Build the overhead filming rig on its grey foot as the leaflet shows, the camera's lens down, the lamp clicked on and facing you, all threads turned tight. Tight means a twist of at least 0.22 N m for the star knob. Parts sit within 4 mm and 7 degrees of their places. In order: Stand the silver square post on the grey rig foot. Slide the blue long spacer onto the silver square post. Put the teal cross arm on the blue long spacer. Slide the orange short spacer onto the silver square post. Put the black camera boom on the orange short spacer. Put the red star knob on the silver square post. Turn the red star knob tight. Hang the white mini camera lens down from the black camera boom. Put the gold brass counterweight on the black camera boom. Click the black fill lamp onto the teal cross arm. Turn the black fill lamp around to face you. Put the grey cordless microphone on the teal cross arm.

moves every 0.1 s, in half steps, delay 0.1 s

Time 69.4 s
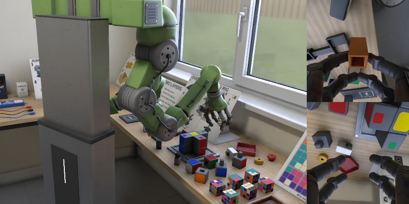C518 R575630571527594521437500577040t518472647i518528647m482528647r482472646e507611517 L498645614494595531401499485024t518520646i518480646m482494642r482506642e433613574

L491438590496536499500t500487495i500519493m500505498r500495498
L492438592496538501500t500487496i500518494m500504499r500496499
L494438592498540500500t500488496m500503499r500497499
L493438590498538500500i500517494
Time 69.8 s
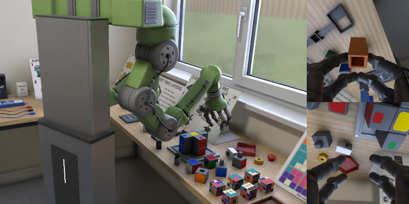C518 R575630571527594521437500577040t518472647i518528647m482528647r482472646e507611516 L497634631502596528400499509025t518520646i518479646m482494642r482506642e437609579

L491438590500538498500t500489496i500516495m500502499r500498499
L491440590500538498500t500490497i500514496m500500499r500500499
L491440590502538498500t500491497m500499500r500501500
L493438590502538498500i500513496
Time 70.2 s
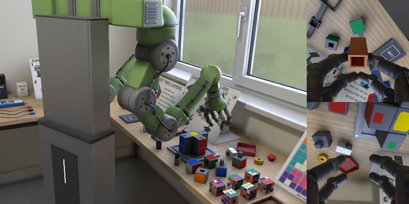C518 R575630571527594521437500577040t518472647i518528647m482528647r482472646e507611516 L496619653511596524408501540025t518520647i518479646m482493642r482507642e443598593

L491438590503538497500i500514495
L491438590503538497500t500490497i500515495m500501500r500499500
L493440590503538497500
L493438590505538495500
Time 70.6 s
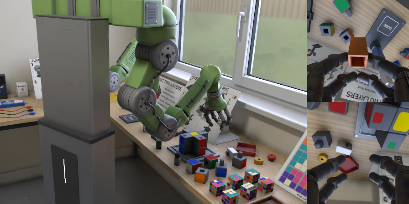C518 R575630571527594521437501577040t518472647i518528647m482528647r482472646e507611516 L494608671518596521421501561025t518520647i518479646m482492643r482508643e446590604

L493438590507538494500
L493440588507538494500t500491497i500513496
L493452577507532494500i500512496m500499500r500501500
L494468563505526495500t500492497
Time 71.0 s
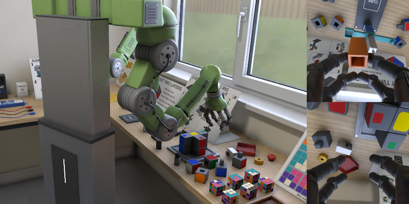C518 R575630571527594521437501577040t518472647i518528647m482528647r482472646e507611516 L494595690526595517441502581025t518520647i518479646m482493643r482507643e447576621

L496496538505516497500i500511497m500498501r500502501
L499518515504506499500i500512496m500499500r500501500
L502520500t500491497i500514496m500501500r500499500
Lt500490497m500502499r500498499
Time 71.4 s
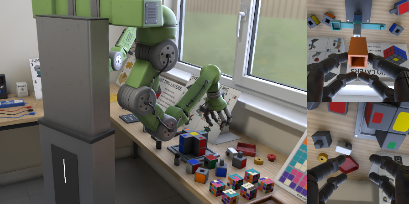C518 R575630571527594521437501577040t518472647i518528647m482528647r482472646e507611516 L493594700530594516453501588025t518520647i518479646m482491643r482509643e446572628

Li500515495
L500498498
Li500514496
hold
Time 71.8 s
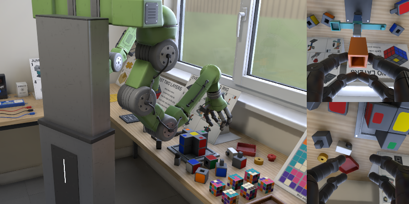C518 R575630571527594521437501577040t518472647i518528647m482528647r482472646e507611516 L493595700530594516452500588025t518520647i518479647m482492642r482508642e447573628

L499504496t500491497i500512496m500499500r500501500
L501512496t500492497
L503518495m500499501r500501501
L503520495
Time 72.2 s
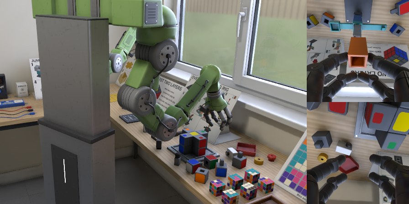C518 R575629571527594521437501577040t518472647i518528647m482528647r482472646e507611516 L493596699530594516452500588025t518520647i518479647m482492643r482508643e447574627

L501520496e499506494
L499518496t500491497i500513495m500501499r500499499
L497520497
L497528497
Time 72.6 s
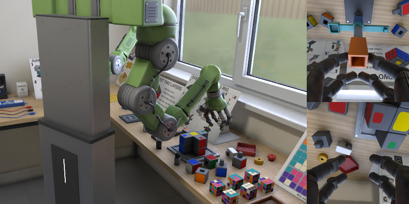C518 R575630571527594521437501577040t518472647i518528647m482528647r482472646e507611516 L494601699530594516452500588025t518520647i518479646m482492643r482508643e446576626

L500538500
L500556498t500490497i500514496m500502500r500498500
L500562498t500489496i500515495
L498550498m500502499r500498499
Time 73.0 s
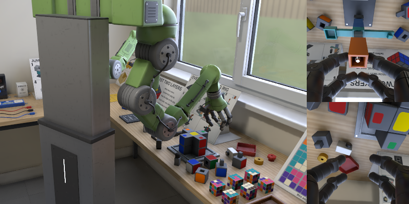C518 R575630571527594521437501577040t518472647i518528647m482528647r482472646e507611516 L494611699530594516452501588025t518520647i518479646m482493643r482507643e446581625

L498534498m500501499r500499499
L497524497t500491497i500514496
L499514496i500513496m500499500r500501500
Lt500490497i500515495m500501500r500499500
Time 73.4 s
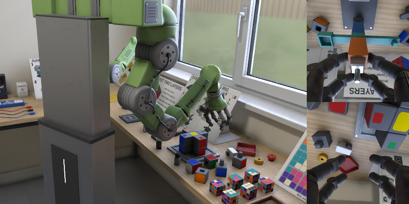C518 R575629571527594521437501577040t518472647i518528647m482528647r482472646e507611516 L493619699530594516452500588025t518520647i518479646m482493642r482507642e445586623

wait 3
Lt500493498i500511497
Lt500498499i500504499m500501500r500499500
Lt500501500i500499500m500499500r500501500
Lt500501500i500499500m500498500r500502500
Lt500501500i500498500m500497500r500503500
Lt500502500i500498500m500497500r500503500
Lt500506500i500495500m500491501r500509501
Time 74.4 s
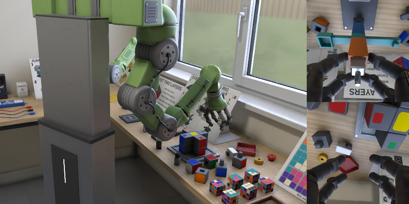C518 R575630571527594521437501577040t518472647i518528647m482528647r482472646e507611516 L494619699530594516452500588029t518522647i518477647m482491643r482509643e445587623

Lt500510500i500489500m500482503r500518503
Lt500511500i500488500m500479503r500521503
Lt500507500i500492500m500483503r500517503
Li500497500m500490501r500510501
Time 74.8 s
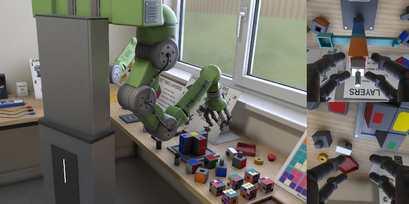C518 R575629571527594521437501577040t518472647i518528647m482528647r482472646e507611516 L494619699530594516452500588048t518532647i518468647m482475645r482525645e445587623

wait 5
L500498498
hold
hold
L493478495
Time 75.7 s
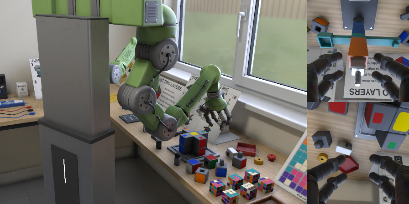C518 R575629571527594521437501577040t518472647i518528647m482528647r482472646e507611516 L494619699530594516452500588054t518535647i518465647m482465646r482535646e445587623

L486458491
L482442485
L483436479
L495442468
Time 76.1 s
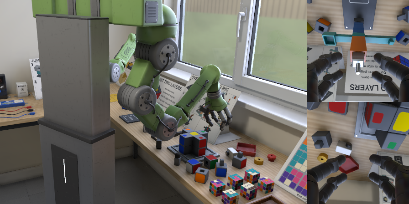C518 R575630571527594521437501577040t518472647i518528647m482528647r482472646e507611516 L491612697531594516452500588054t518535647i518465647m482465646r482535646e444584622

L512460454
L534490439498502502500
L550514429497500505500
L560532427496500509500
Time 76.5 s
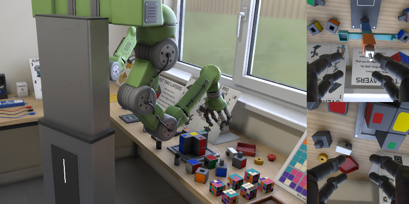C518 R575629571527594521437501577040t518472647i518528647m482528647r482472646e507611516 L494604689530594516452500588054t518535647i518465647m482465646r482535646e445583618

L563540426494500510500
L559546425494500510500
L554548422494500510500
L546550420494500510500
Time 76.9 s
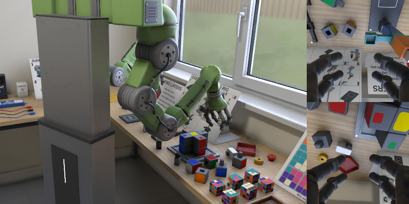C518 R575630571527594521437501577040t518472647i518528647m482528647r482472646e507611516 L507612673524596513452500588054t518535647i518465647m482465646r482535646e451588610

L537552418492498512500
L526556416492498512500
L522556413494500510500
L517556412494500510500
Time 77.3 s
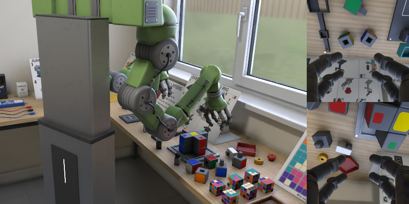C518 R575630571527594521437501577040t518472647i518528647m482528647r482472646e507611516 L515624656515598509451500587054t518535647i518465647m482465646r482535646e454593601

L516556415492500512500
L516556415490500512500
L516556415492500512500
L513560421492500510500
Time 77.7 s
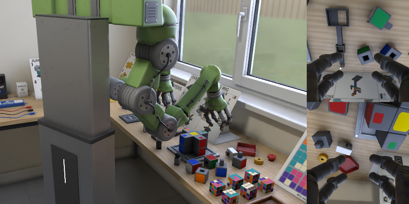C518 R575629571527594521437501577040t518472647i518528647m482528647r482472646e507611516 L519636637507600504451500587054t518535647i518465647m482465646r482535646e454598593

L510560436494500510500
L505552460495498505500
L500542484
L499524496
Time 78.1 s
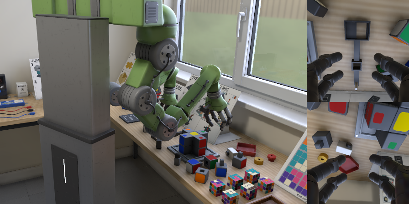C518 R575630571527594521437501577040t518472647i518528647m482528647r482472646e507611516 L521649623500600500450500587054t518535647i518465647m482465646r482535646e455603588

hold
L498498500
hold
hold
hold
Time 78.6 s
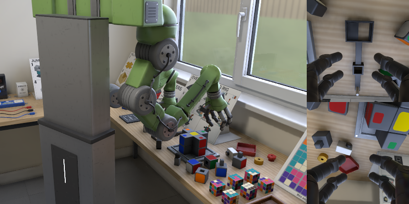C518 R575630571527594521437500577040t518472647i518528647m482528647r482472646e507611516 L521652623500600500450500587054t518535647i518465647m482465646r482535646e454605587

hold
L496498501
hold
L498500500
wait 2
L498514498t500495500i500505500m500505500r500495500
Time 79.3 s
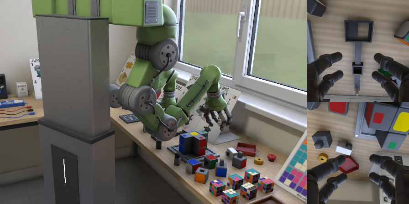C518 R575630571527594521437501577040t518472647i518528647m482528647r482472646e507611516 L521652623500600500450500587054t518535647i518465647m482465646r482535646e454605587

L498532498e498508498
L498544498t500494500i500505500m500505500r500495500e495510497
L498546500t500494500i500505500m500505500r500495500
L496540499502502500500t500494500i500505500m500505500r500495500
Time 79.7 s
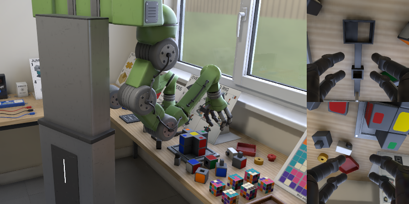C518 R575630571527594521437500577040t518472647i518528647m482528647r482472646e507611516 L521658623500600500450500587045t518530647i518469647m482470646r482530646e454606587

L498528498t500494500i500505500m500505500r500495500
L498522498500500500500t500494500i500505500m500505500r500495500
L498520500t500494500i500505500m500505500r500495500
L498512500t500494500i500505500m500505500r500495500
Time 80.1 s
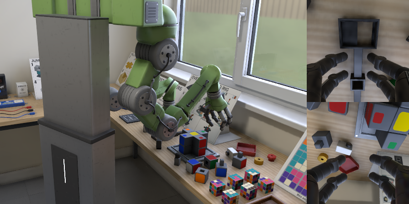C518 R575630571527594521437501577040t518472647i518528647m482528647r482472646e507611516 L521665623500600500451500587031t518522647i518475647m482476646r482524646e453609587

L498506498t500494500i500505500m500504500r500496500
L498502498t500494500i500505500m500505500r500495500
L498502500t500494500i500505500m500504500r500496500
Lt500494500i500505500m500504500r500495500
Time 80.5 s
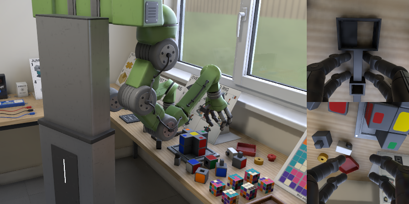C518 R575630571527594521437501577040t518472647i518528647m482528647r482472646e507611516 L521667623500600500451500587018t518515647i518481647m482481646r482519646e453609587

Lt500499500i500502500m500505500r500495500
Li500501499m500502500r500495500
Lt500500499m500499500r500495500
Lt500491496i500511496m500510496r500491496
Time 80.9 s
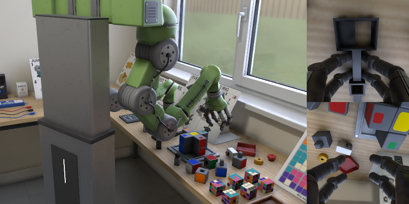C518 R575630571527594521437501577040t518472647i518528647m482528647r482472646e507611516 L521667623500600500451500587014t518513647i518483647m482484647r482514647e453609587

L498498498t500479490i500528487m500527487r500475487
L498494498t500470483i500542475m500541474r500463475
L498476500t500469480i500544471m500543471r500460472
L497458505
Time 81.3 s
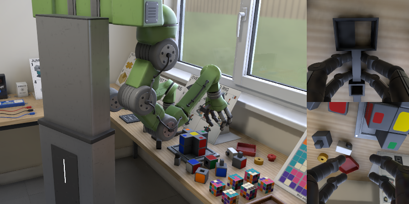C518 R575630571527594521437501577040t518472647i518528647m482528647r482472646e507611516 L521667623500600500451500587009t518510646i518485646m482486646r482511645e453609587

L488440519r500461473
L476430538t500470481
L464428557500502500500
L456430571
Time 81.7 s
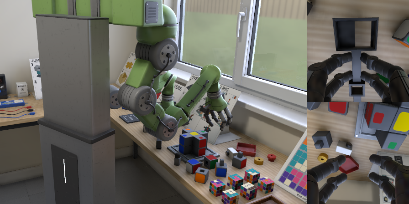C518 R575630571527594521437500577040t518472647i518528647m482528647r482472646e507611516 L518656628500600500451500587009t519510646i518485646m482486646r482511645e453606588

L453432576
L453434576498502502500
L453432576
L453430576
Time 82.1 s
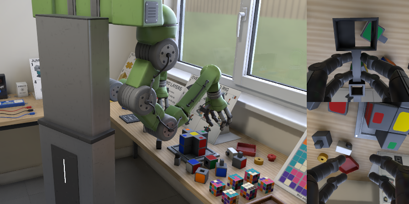C518 R575630571527594521437500577040t518472647i518528647m482528647r482472646e507611516 L509641643500600500452500588009t519510646i518485646m482486646r482511645e452598595

L453432576
L453432576500502502500
L453432574
L453432574500502500500
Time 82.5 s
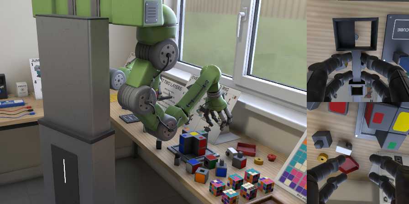C518 R575630571527594521437500577040t518472647i518528647m482528647r482472646e507611516 L500627660500600499453501588009t519510646i518485646m482486646r482511645e451587604

L453432574
L453432574
L453432574502502502500
L455432574
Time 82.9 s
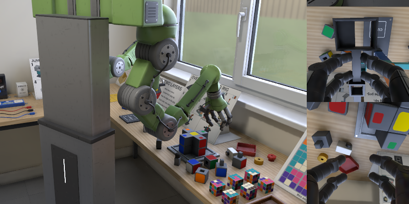C518 R575630571527594521437501577040t518472647i518528647m482528647r482472646e507611516 L490613676500600499454501589009t519510646i518485646m482486646r482511645e450574615

Re502502502 L459444564500502500500e492428545
L467460553
L479490533502500500500
L489516515
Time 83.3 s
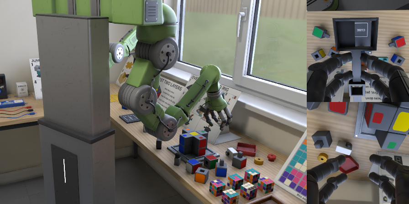C518 R575629571527594521436501577040t518472647i518528647m482528647r482472646e507611516 L481601690499600498455502589009t519510646i518485646m482486646r482511645e448560625

L496516501
hold
hold
L500498498
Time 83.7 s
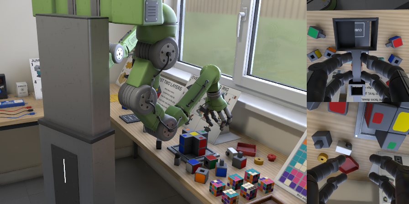C518 R575630571527594521437501577040t518472647i518528647m482528647r482472646e507611516 L480604692499600499455501589009t519510646i518485646m482486646r482511645e448562626

Re506510507 L500500498
L500510498498502500500
L500520498496502499500
L500522500496502499500
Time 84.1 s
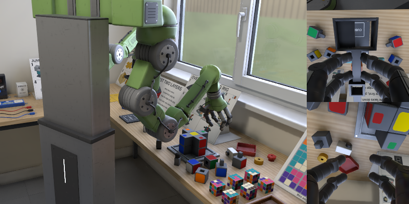C518 R575630571527594521437501577040t518472647i518528647m482528647r482472646e508613517 L480605692499600498455501590009t519510646i518485646m482486646r482511645e448563626

L500522498496502499500
L502518498
L500516498
L500516498
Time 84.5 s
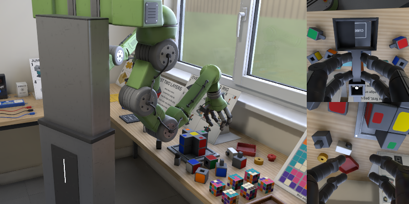C518 R575629571527594521437501577040t518472647i518528647m482528647r482472646e508612517 L480610693500600495457504590009t519510646i518485646m482486646r482511645e448565627

L499516496
L499518496
L500516498
hold
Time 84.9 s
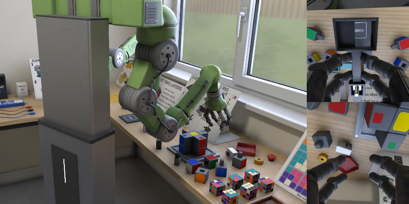C518 R575630571527594521437501577040t518472647i518528647m482528647r482472646e508612517 L480614692500600495457504590009t519510646i518485646m482486646r482511645e448568627

hold
hold
R520506498498502502500t500495500i500505500m500506500r500495501 Lt500484493i500524489m500524489r500478489
R544512496497504507500t500493500i500507500m500508500r500493501 L500498498t500499500i500501500m500501500r500499500
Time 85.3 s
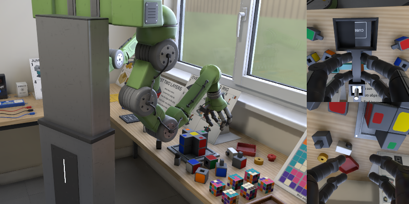C518 R575630571527594521437501577040t518472647i518528647m482528647r482472646e508612517 L480615693500600496457504590009t519510646i518485646m482486646r482511645e448569627

R570520495496506509500 L500496500t500501500i500499500m500499500r500501500
R591526494494508512500i500504500r500496500 L500496500t500501500i500499500m500499500r500501500
R601530492493510514500 L500494498t500502499i500499499m500499499r500501499
R603528491492510512500 L500490498t500502499i500499499m500499499r500502499
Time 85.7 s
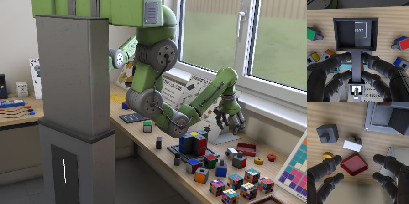C518 R591635570519597516441498580054t518465647i518535646m482535647r482465647e519611523 L480615693500600495457504590014t519512647i518482647m482483647r482513646e448569627

R602528489490508512500 L500482498t500509499i500494499m500494499r500507500
R600528488490508512500 L497468497502500500500t500508500i500495500m500494500r500507501
R600528488492510510500 L496450493508500498500i500497501m500496501
R600530488492510510500 L495438489513500495500i500501501m500500501
